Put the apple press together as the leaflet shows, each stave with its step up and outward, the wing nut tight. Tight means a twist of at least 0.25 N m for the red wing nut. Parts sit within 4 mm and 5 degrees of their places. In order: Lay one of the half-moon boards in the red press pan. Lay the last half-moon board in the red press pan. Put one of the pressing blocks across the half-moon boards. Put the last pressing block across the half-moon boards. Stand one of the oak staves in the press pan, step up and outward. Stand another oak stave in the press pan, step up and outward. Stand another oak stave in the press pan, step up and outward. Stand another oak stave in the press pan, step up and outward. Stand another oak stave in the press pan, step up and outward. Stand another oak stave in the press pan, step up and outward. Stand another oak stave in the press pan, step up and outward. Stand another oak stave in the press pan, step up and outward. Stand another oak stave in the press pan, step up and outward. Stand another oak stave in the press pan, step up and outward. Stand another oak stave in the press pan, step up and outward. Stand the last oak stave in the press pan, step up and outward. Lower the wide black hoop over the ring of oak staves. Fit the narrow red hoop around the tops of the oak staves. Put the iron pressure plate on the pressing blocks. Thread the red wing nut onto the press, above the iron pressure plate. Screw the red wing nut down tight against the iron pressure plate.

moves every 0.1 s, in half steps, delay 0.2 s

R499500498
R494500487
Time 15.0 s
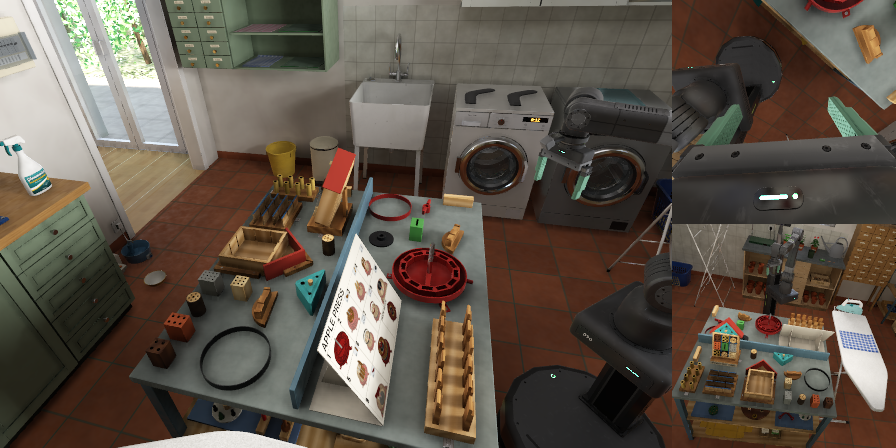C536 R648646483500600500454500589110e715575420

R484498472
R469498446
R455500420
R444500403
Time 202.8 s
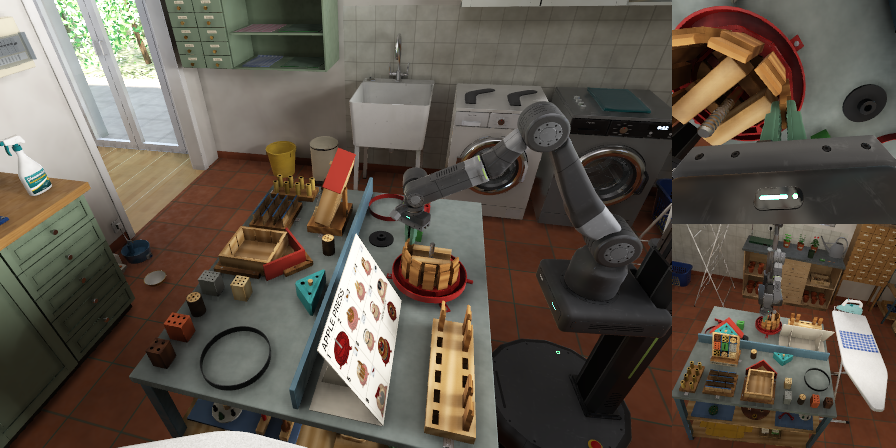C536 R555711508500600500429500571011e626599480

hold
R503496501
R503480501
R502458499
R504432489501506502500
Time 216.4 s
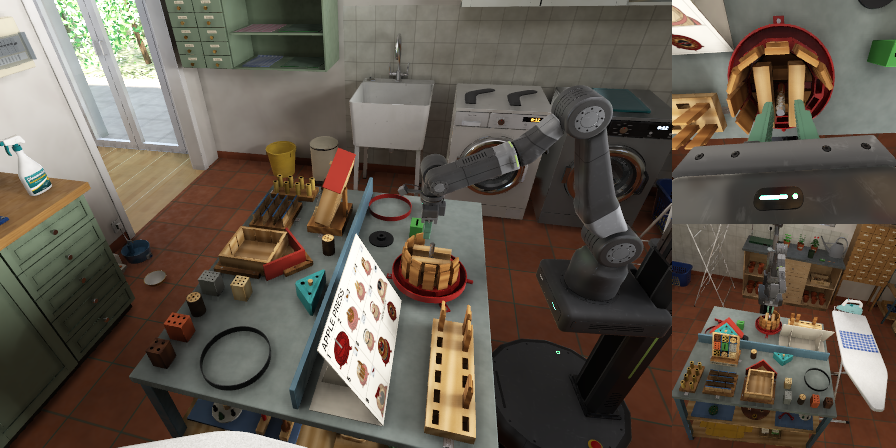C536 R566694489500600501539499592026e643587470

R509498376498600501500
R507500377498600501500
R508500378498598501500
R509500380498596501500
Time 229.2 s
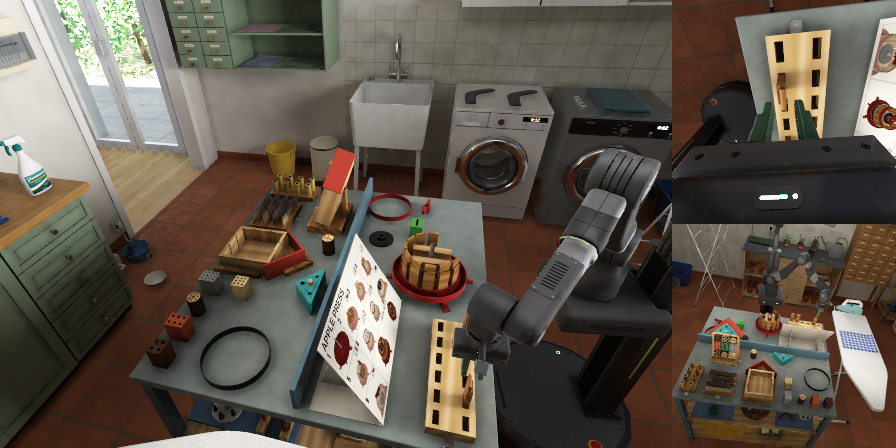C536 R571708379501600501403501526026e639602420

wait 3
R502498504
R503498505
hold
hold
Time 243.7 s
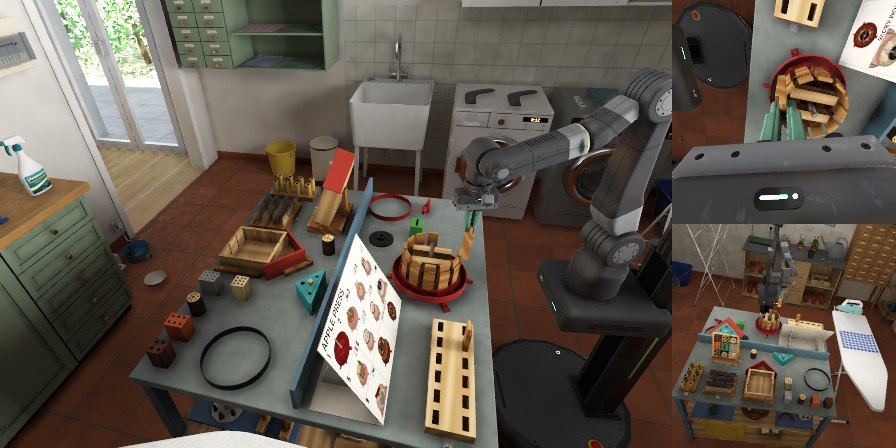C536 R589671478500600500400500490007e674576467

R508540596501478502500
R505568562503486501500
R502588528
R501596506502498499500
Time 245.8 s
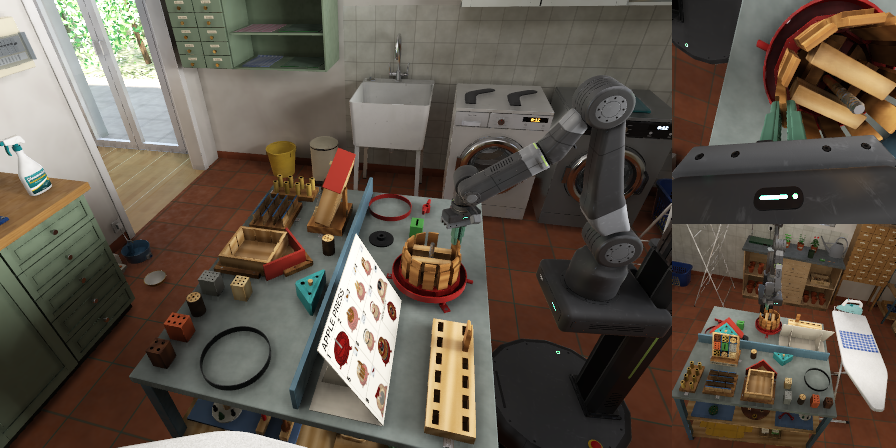C536 R591706499500600500404500474007e652583474

R502510499
R502510499
R500508500
R500508500
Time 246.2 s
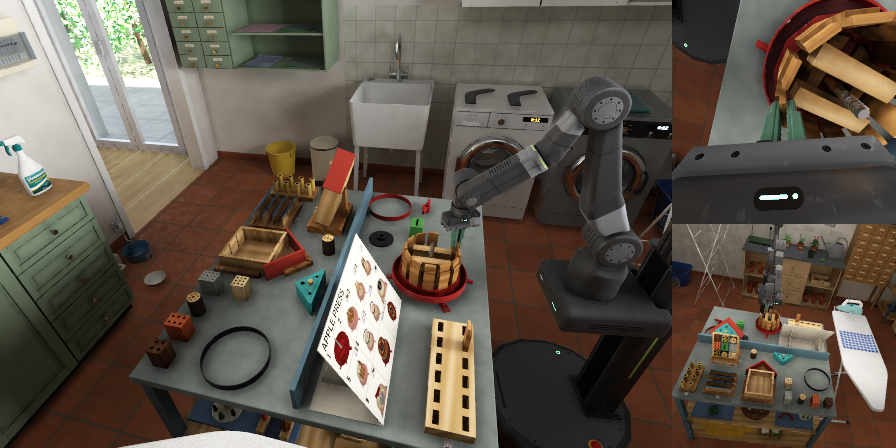C536 R592709499500600500404500474007e651583474

R502506499
R502504499501500502500
R502502499
hold
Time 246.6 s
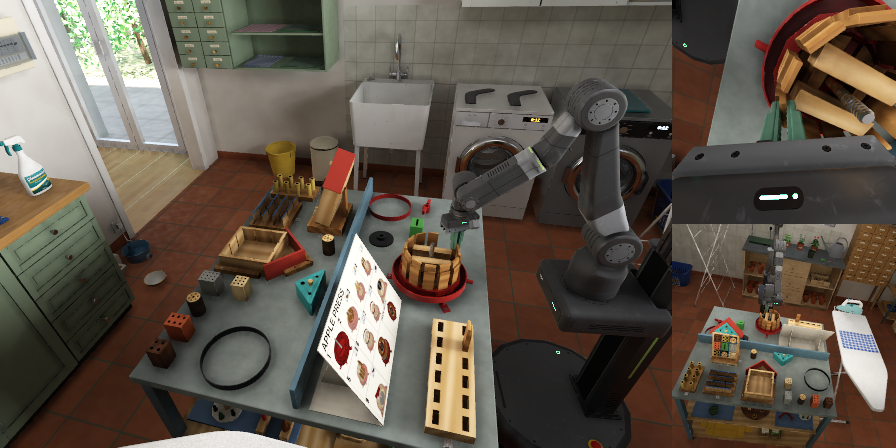C536 R591711499500600500404500474007e650584474

hold
R500500500500500500511
hold
hold
hold
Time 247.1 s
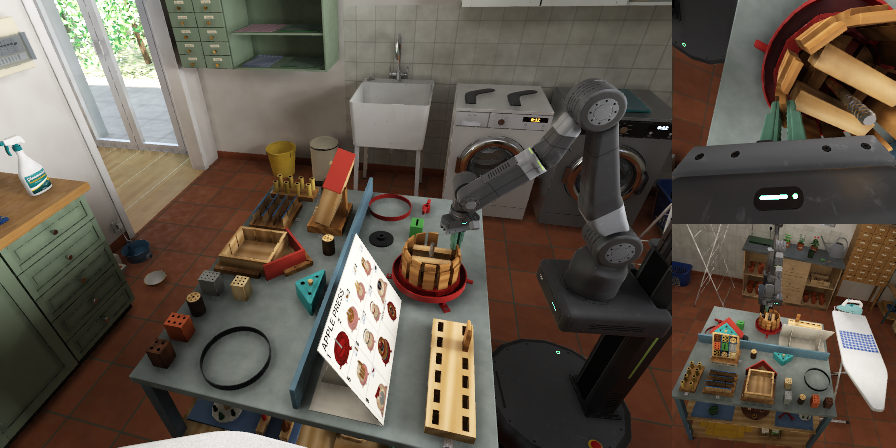C536 R591711499500600500404500474013e649584475

R503496501
R503480501
R502462495
R500448473500504500500
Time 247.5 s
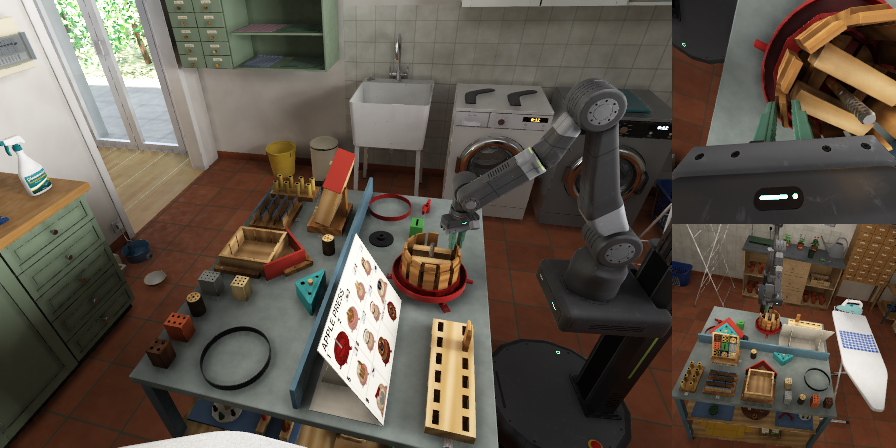C536 R591709499500600500404500474018e651583474

R496444451500510500508
R493462421499514498500
R489486399499518498500
R487498386500522500500
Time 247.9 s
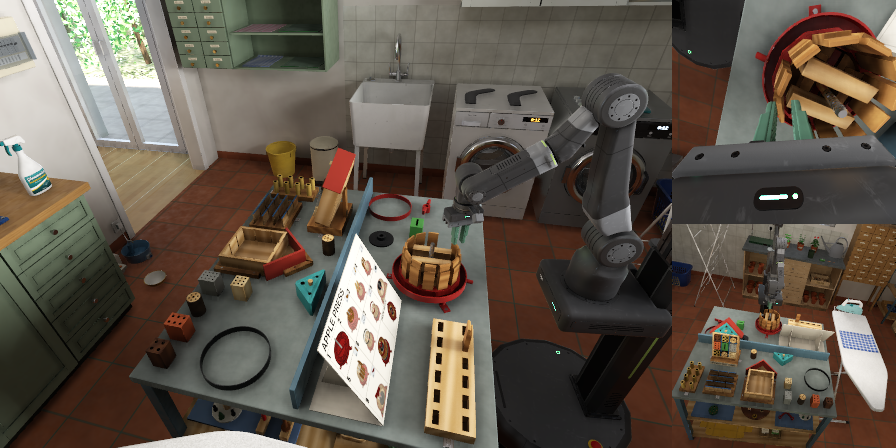C536 R590699488500600500402500480024e658580470

R488500384498522501500
R488500384498522501500
R486500384498522501500
R488500384498522501500
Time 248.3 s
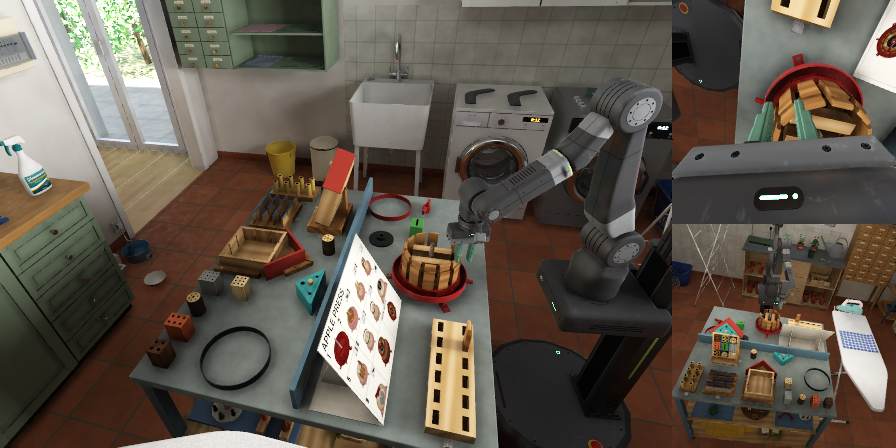C536 R587699463500600501400500497026e658581461

R488500384500522500500
R489502385499522498500
R486504389497522499500
R489518403498520501500
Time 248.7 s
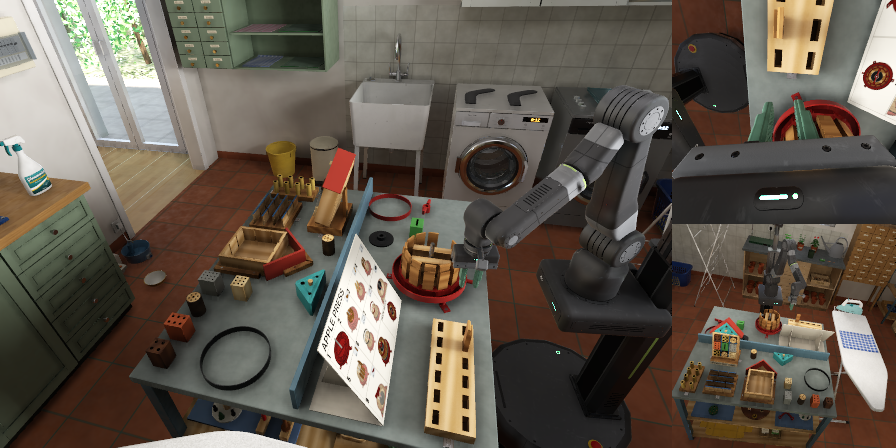C536 R584699437500600501401500514026e655583452

R492536424498516501500
R495542458
R499538485498502501500
R502524499
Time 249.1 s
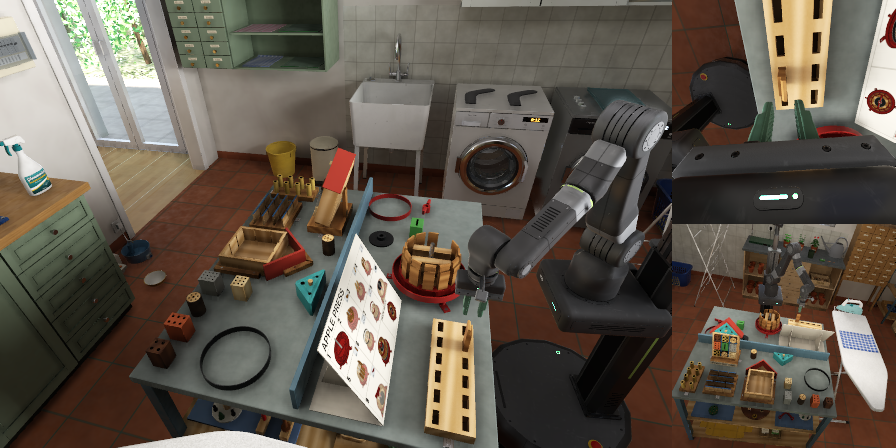C536 R582705420500600501403500525026e650587442

hold
hold
hold
hold
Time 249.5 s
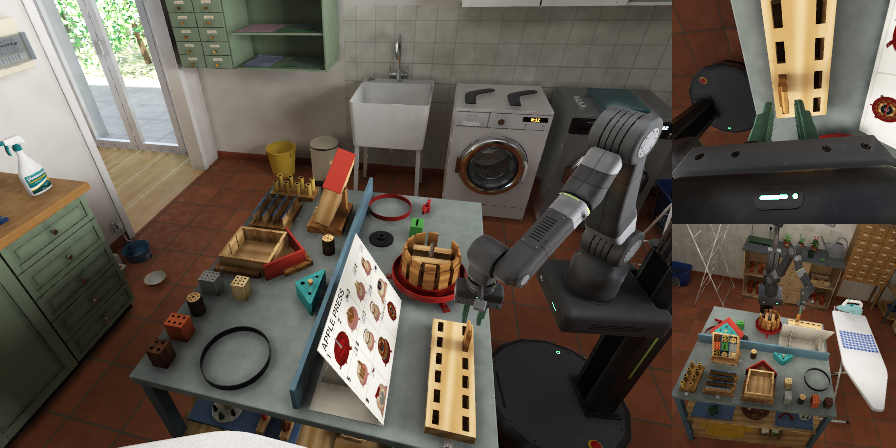C536 R582709420500600500403500525026e648588441

hold
R502498504
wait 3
R502516504
R502534504
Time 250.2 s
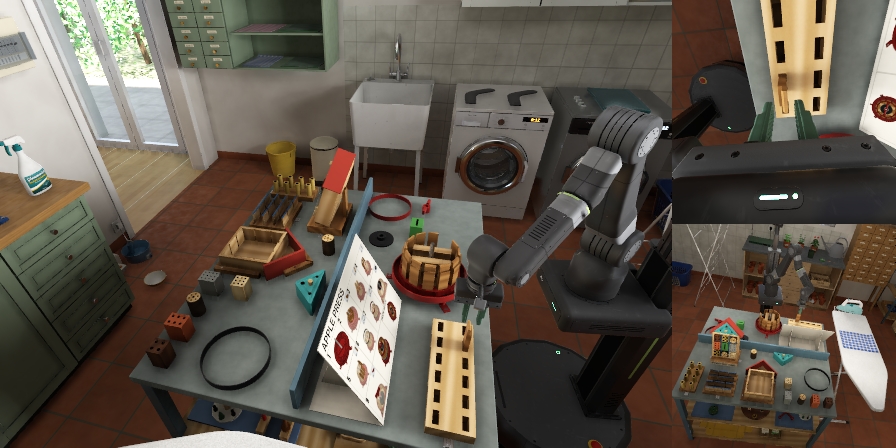C536 R582708420500600500403500525026e648588441

R501538502500502500500
R501534502
R502520504
R502508504500500500474
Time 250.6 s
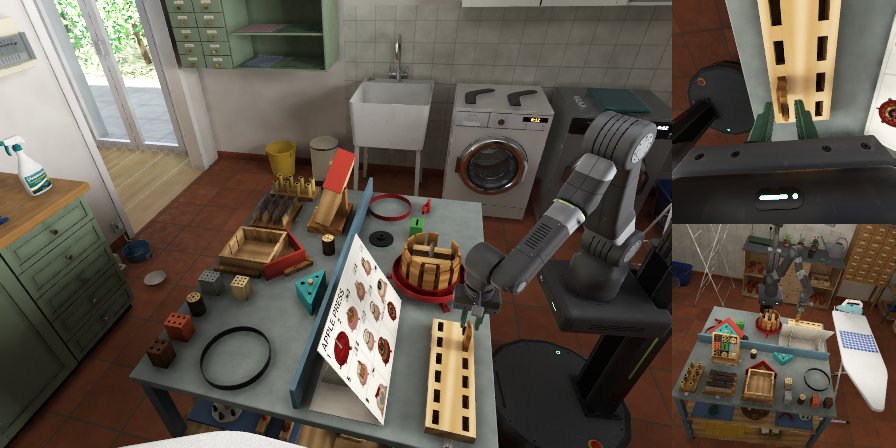C536 R582716420500600500403500526026e644591439

hold
hold
hold
hold
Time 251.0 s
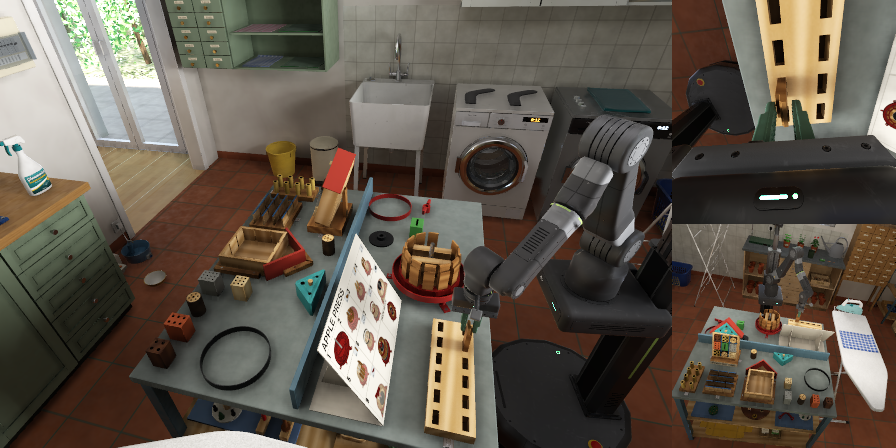C536 R582718420500600500403500526007e643592439

hold
R503494501
R503478501
R501456502
R501426502
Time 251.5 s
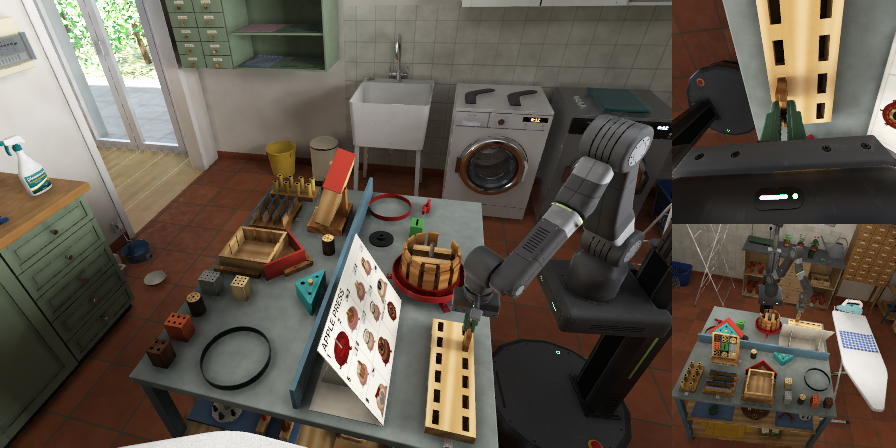C536 R582716420500600500403500526007e644591439

R503400501
R503390501
R502390504
R502392508500498500500
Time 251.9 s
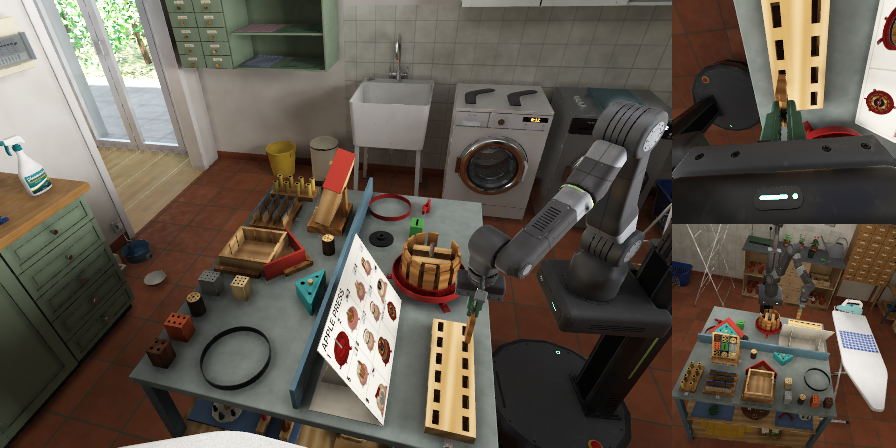C536 R582696420500600500403500526007e654585445

R502396519500494500500
R504420554500482500500
R505450589499470498500
R506476613499462498500
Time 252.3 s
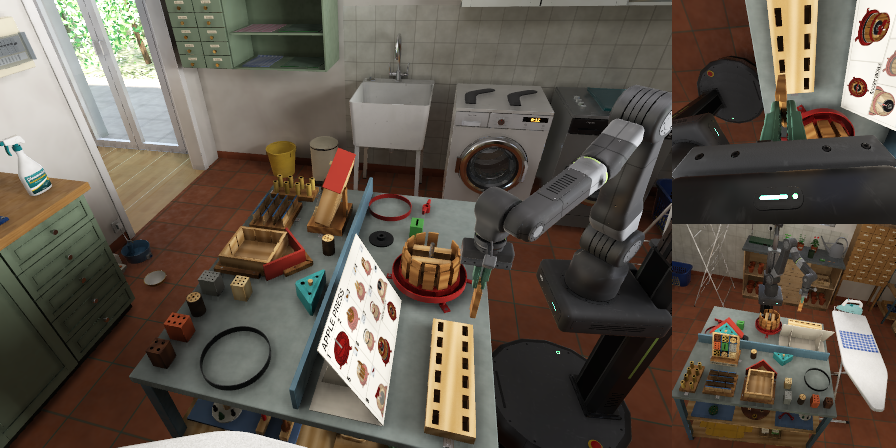C536 R582674426500600500402500519007e664580453

R507492621500458500500
R506500624501458502500
R506500624503458501500
R506500624503458501500
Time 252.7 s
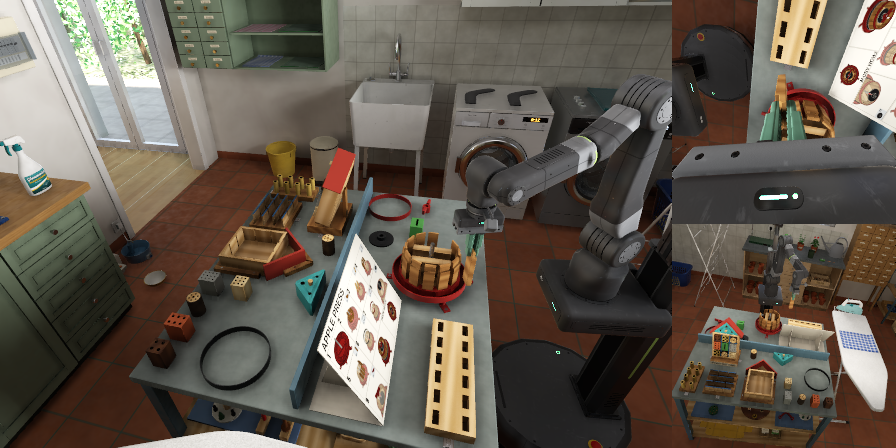C536 R584671452500600499401500489007e669578462

R508500623503458501500
R506500624502458499500
R506502624502458499500
R506504624501458502500
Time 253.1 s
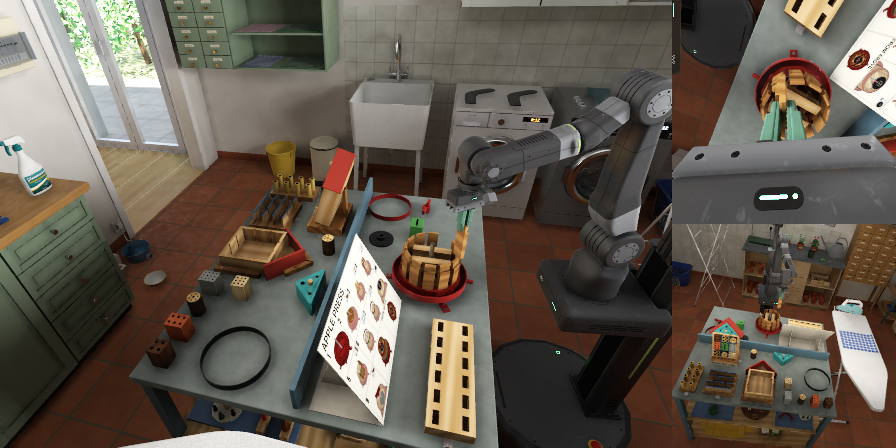C536 R585671479500600499410500457007e669577468

R505510617501460502500
R506536595502468499500
R504566567502478499500
R501586535503488501500
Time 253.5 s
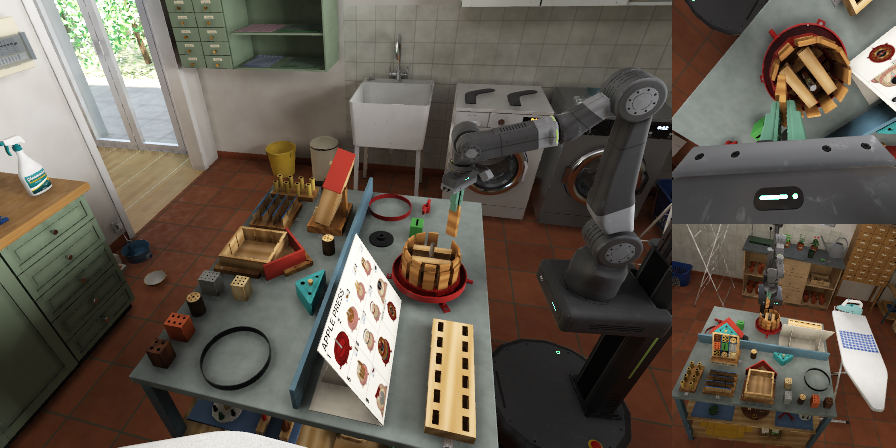C536 R586675504500600499426500433007e665579474

R501592511
R502576499
R501552497
R502524499
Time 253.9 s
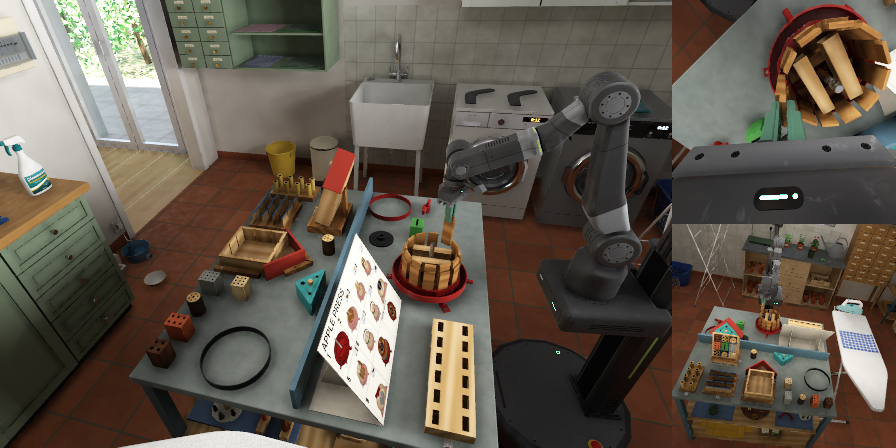C536 R586693509500600500429500429007e655582477

R504506498
hold
R502498499
hold
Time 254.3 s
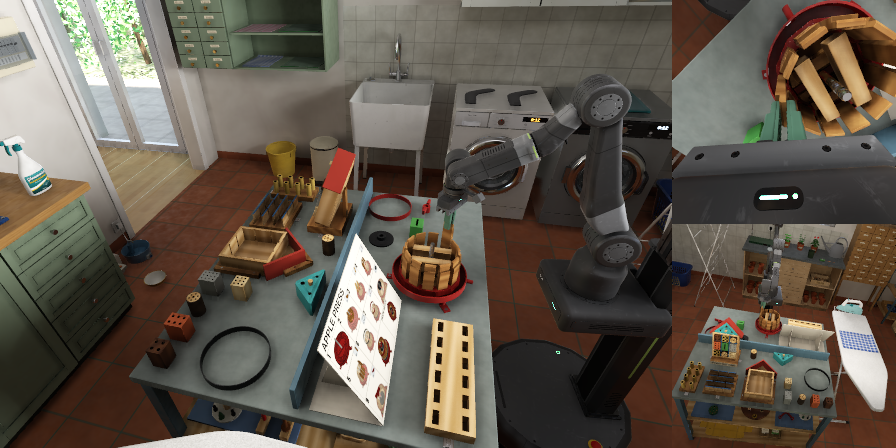C536 R586697508500600500429500429007e654582477

hold
R501500497
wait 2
R502498499
hold
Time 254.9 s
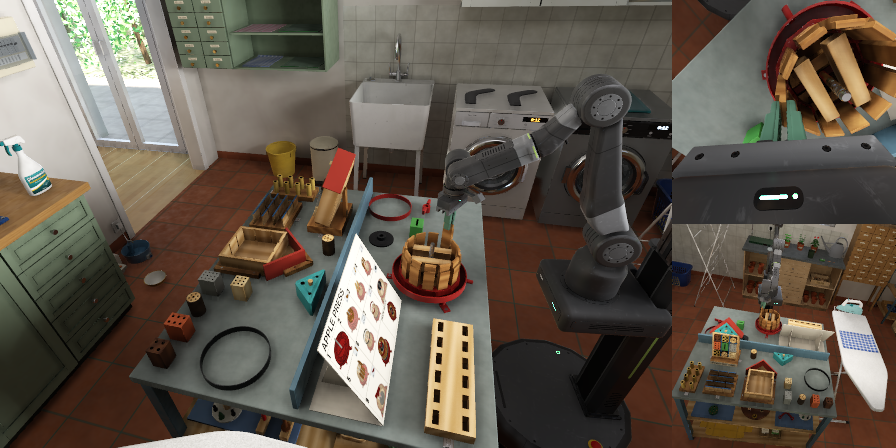C536 R586697508500600500429500429007e653582477

hold
R502500499
R502502499
R502506499
R502508499
R500510500
R500510500
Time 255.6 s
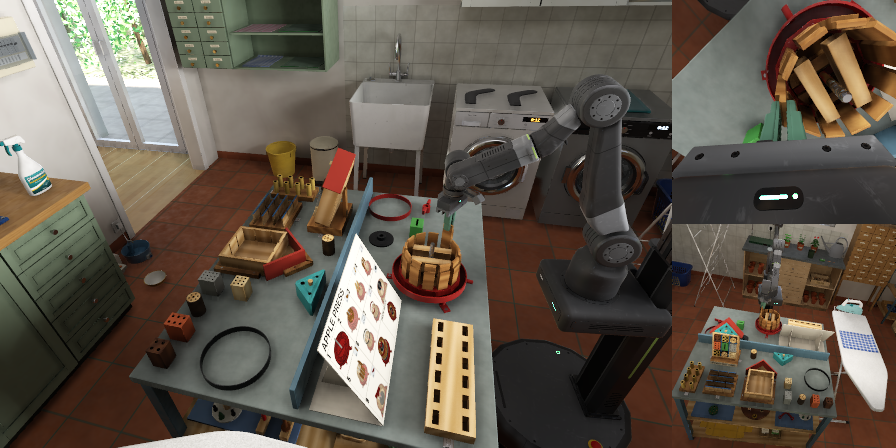C536 R586698508500600500429500429007e653583477

R503510501
R503510501
R502510499500498500500
R502510499
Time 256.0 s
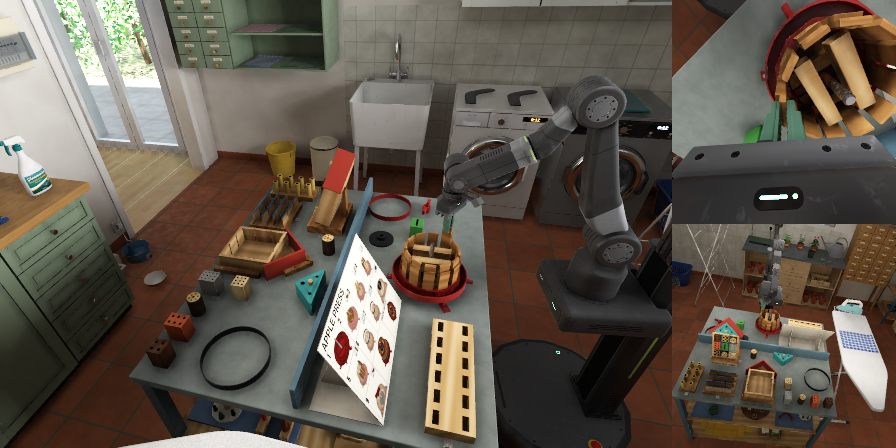C536 R586701509500600500429500429007e651584478

R502510499
R502508499
R500508500
R500510500
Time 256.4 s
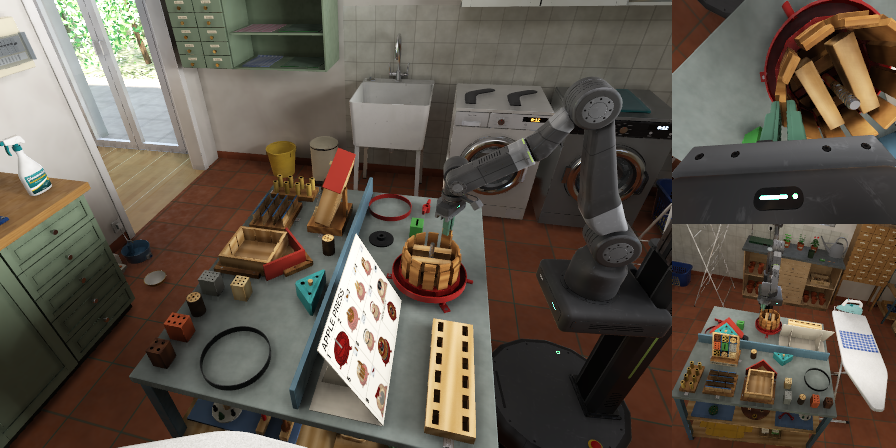C536 R586703509500600500430500429007e649584478

R502510499
R502510499
R502510499
R502510499
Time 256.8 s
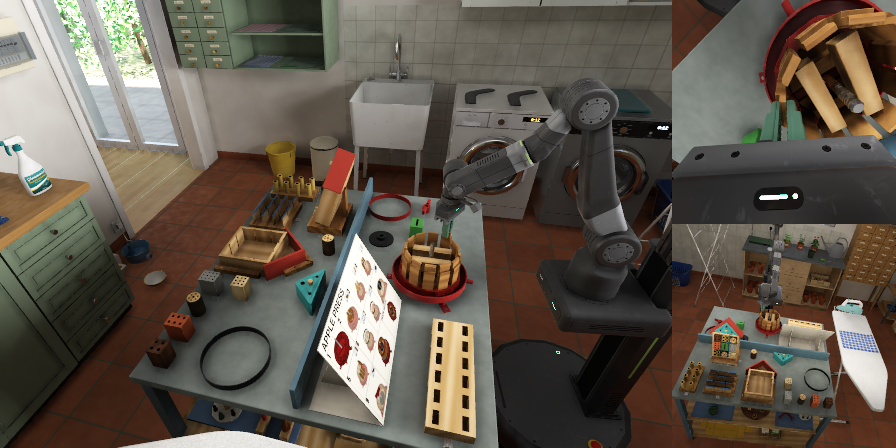C536 R586706509500600500430500429007e648585478

R502508499
R502508499
R504510498
R504510498
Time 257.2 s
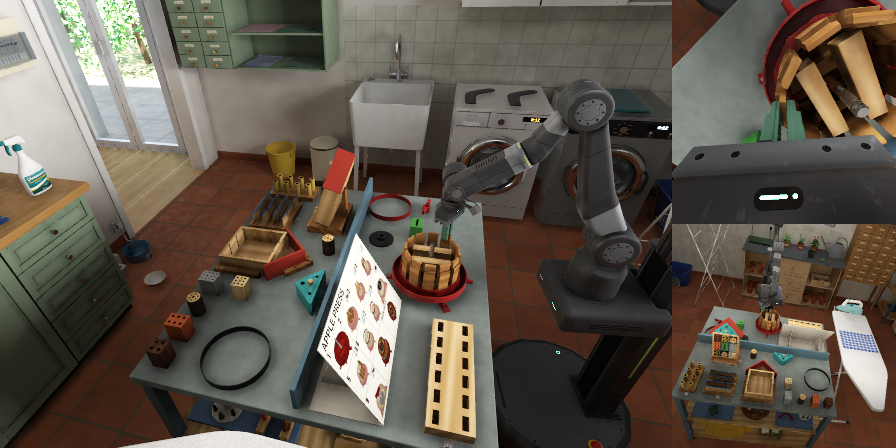C536 R586708509500600500430500429007e646586479

R502508499
R502506499
R502504499
hold
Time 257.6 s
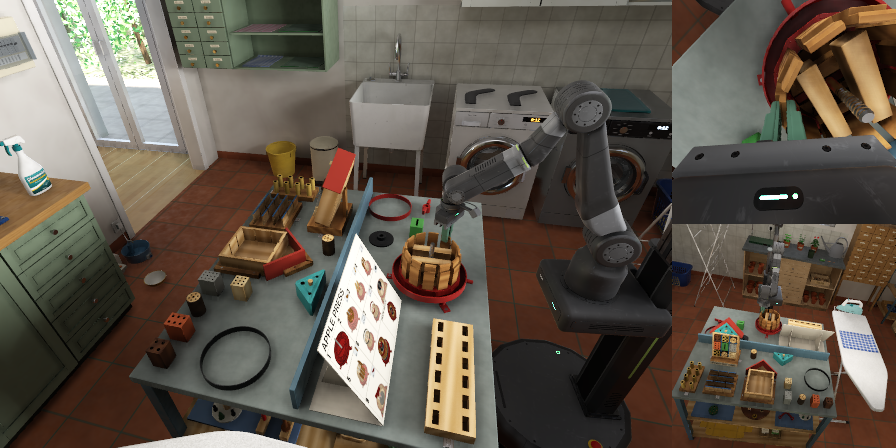C536 R586710509500600500430500429007e645586479

hold
R502500499500500500511
hold
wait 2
R502496499
